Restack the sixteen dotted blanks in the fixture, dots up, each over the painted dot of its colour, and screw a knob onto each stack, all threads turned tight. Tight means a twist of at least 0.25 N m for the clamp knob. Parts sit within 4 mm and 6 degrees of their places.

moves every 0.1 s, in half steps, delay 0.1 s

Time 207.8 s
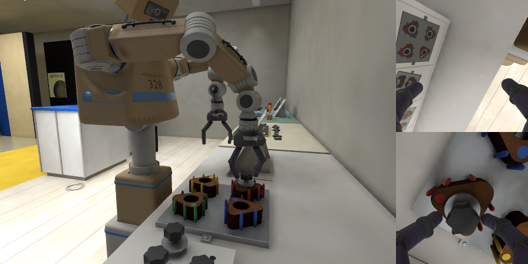C511 R540568425500600500411500455049t500467646i500532646e500469400 L523558504500600500401500489102t500560646i500441647e540458545

R497498499499386498500e501504504
R497498499502384499500e499504503
R497498499500386500500e503500501
R497498499500384500500e502500506
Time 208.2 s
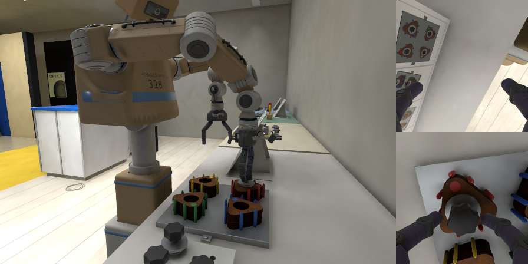C511 R540568425500600500473500404049t500467646i500532646e500468400 L523558504500600500401500489102t500560646i500441647e540458545

R496498501500384500500t500506500i500494500
R496496498502384499500t500512500i500488500
R496496498502392499500t500512500i500488500
R497496499500434500500t500502500i500499500
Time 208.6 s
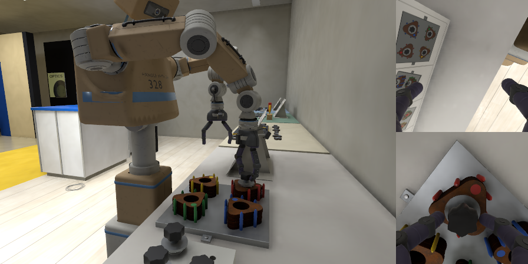C511 R540568425500600500554500416035t500474646i500526647e499465402 L523558504500600500401500489102t500560646i500441647e540458545

R497496499500476500500t500507497i500488496
Rt500516494i500475490
R496498498t500522491i500467485
Ri500469487
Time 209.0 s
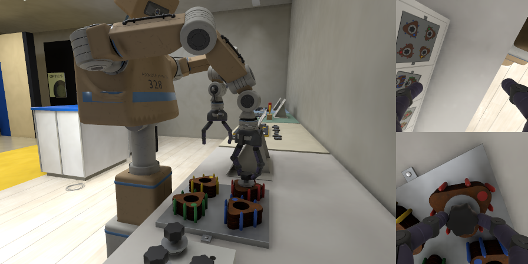C511 R540568425500600500570500428032t500475646i500524646e499464403 L523558504500600500401500489102t500560646i500441647e540458545

R497496499500508500500t500523491i500468486
R497496499500544500500
R497496499500586500500
R497496499500610500500
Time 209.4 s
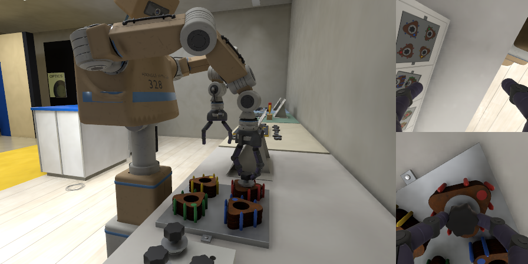C511 R540568425500600500553500415031t500476645i500524646e499466401 L523558504500600500401500489102t500560646i500441647e540458545

R497496499500610500500
R496496501500610500500
R496496501500614500500
R496496501500612500500
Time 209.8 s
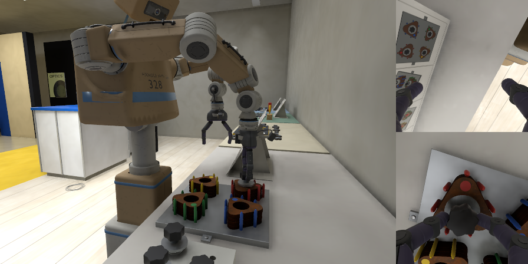C511 R540568425500600500475500403031t500476645i500524646e499471399 L523558504500600500401500489102t500560646i500441647e540458545

R496496501500612500500
R497496502500612500500
R497496502500610500500
R497496502500612500500e504514507
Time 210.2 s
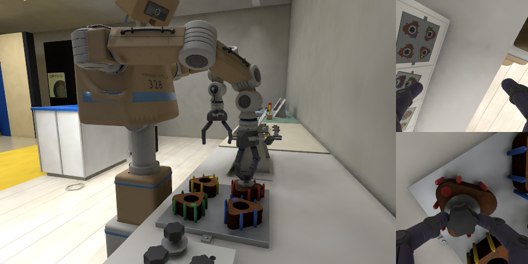C511 R540568424500600500412500453031t500476645i500524646e499476397 L523558504500600500401500489102t500560646i500441647e540458545

R497496502500610500500e503504508
R497496502500612500500e503500508
R498496504500612500500e501502509
R498496504500610500500e501502509
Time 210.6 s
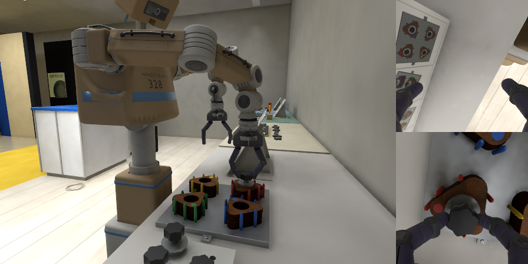C511 R540568424500600499405500532031t500476645i500524646e499477397 L523558504500600500401500489102t500560646i500441647e540458545

R498496504500610500500e501500509
R499496503502612499500e502498503
R499496503502610499500e501500502
R499496503500612500500e500502507
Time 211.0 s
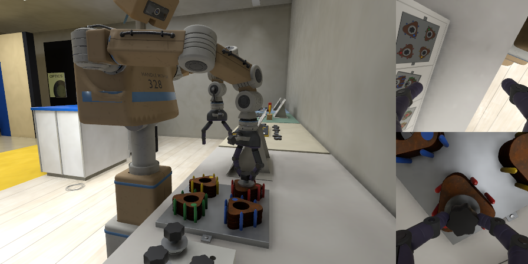C511 R540569424500600500458500591031t500476645i500524646e499477397 L523558504500600500401500489102t500560646i500441647e540458545

R499496503500612500500e503502508
R501496502500612500500e499502506
R501496502500612500500e499502506
R501496502499612498500e499500506
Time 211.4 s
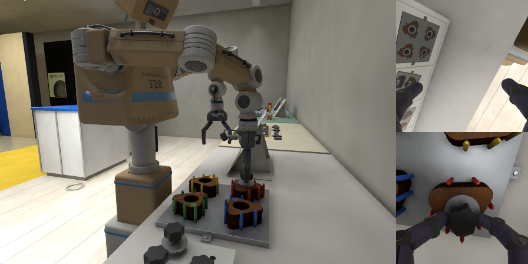C511 R539569425499600500537500593031t500476645i500524646e499477398 L523558504500600500401500489102t500560646i500441647e540458545

R500496500499612498500e499500503
R500496500501612497500e502502499
R500496500502612499500t500517494i500475490e503502501
R499496498500602500500t500506499i500491498
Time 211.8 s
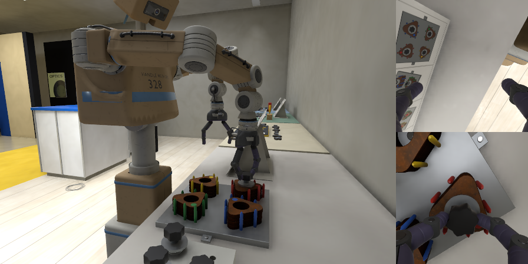C511 R540569425500600500593500537031t500476645i500524646e499477397 L523558504500600500401500489102t500560646i500441647e540458545

R499496498500580500500t500499500i500501500
R499496498499516498500t500497500i500503500
R497498499499452498500t500496500i500505500e503488508
R497498499500410500500t500494500i500508500
